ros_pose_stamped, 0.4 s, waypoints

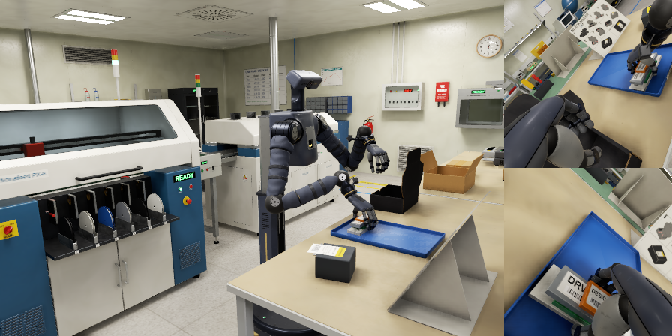R 438 -225 869, -1 0 -100, 97 -23 0, 56, tips 15 12 124, 21 83 125, 4 82 125, -13 82 122, -27 84 111. L 428 83 1049, 10 -9 -99, -70 70 -13, 30, tips 15 -24 124, 21 -69 125, 4 -70 125, -12 -69 122, -28 -72 109. Base. Camera 756 -1790 1428, -47 86 -19, 88 48 -3
right_pose: {position: {x: 0.4383, y: -0.2249, z: 0.8685}, orientation: {x: -0.785, y: -0.619, z: 0.003, w: 0.001}}
right_gripper: {position: 0.0558}
right_thumb: {thumb_x: 0.0152, thumb_y: 0.0117, thumb_z: 0.1244}
right_index: {index_x: 0.0209, index_y: 0.0829, index_z: 0.1254}
right_middle: {middle_x: 0.0043, middle_y: 0.0821, middle_z: 0.1250}
right_ring: {ring_x: -0.0127, ring_y: 0.0818, ring_z: 0.1219}
right_little: {little_x: -0.0266, little_y: 0.0841, little_z: 0.1106}
left_pose: {position: {x: 0.4280, y: 0.0825, z: 1.0491}, orientation: {x: -0.383, y: 0.921, z: -0.062, w: 0.026}}
left_gripper: {position: 0.0302}
left_thumb: {thumb_x: 0.0152, thumb_y: -0.0242, thumb_z: 0.1244}
left_index: {index_x: 0.0208, index_y: -0.0690, index_z: 0.1250}
left_middle: {middle_x: 0.0040, middle_y: -0.0699, middle_z: 0.1255}
left_ring: {ring_x: -0.0120, ring_y: -0.0694, ring_z: 0.1216}
left_little: {little_x: -0.0276, little_y: -0.0719, little_z: 0.1093}
base: {forward: 0.0000, left: 0.0000, turn_left: 0.000}

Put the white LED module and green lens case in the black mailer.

right_pose: {position: {x: 0.4378, y: -0.2249, z: 0.8676}, orientation: {x: -0.785, y: -0.619, z: 0.005, w: 0.002}}
right_gripper: {position: 0.0387}
right_thumb: {thumb_x: 0.0162, thumb_y: 0.0315, thumb_z: 0.1213}
right_index: {index_x: 0.0209, index_y: 0.0720, index_z: 0.1244}
right_middle: {middle_x: 0.0041, middle_y: 0.0768, middle_z: 0.1240}
right_ring: {ring_x: -0.0127, ring_y: 0.0788, ring_z: 0.1218}
right_little: {little_x: -0.0274, little_y: 0.0892, little_z: 0.1089}
left_pose: {position: {x: 0.4281, y: 0.0824, z: 1.0490}, orientation: {x: -0.383, y: 0.921, z: -0.062, w: 0.026}}
left_gripper: {position: 0.0299}
left_thumb: {thumb_x: 0.0151, thumb_y: -0.0242, thumb_z: 0.1244}
left_index: {index_x: 0.0208, index_y: -0.0694, index_z: 0.1254}
left_ring: {ring_x: -0.0120, ring_y: -0.0697, ring_z: 0.1208}
left_little: {little_x: -0.0278, little_y: -0.0720, little_z: 0.1094}
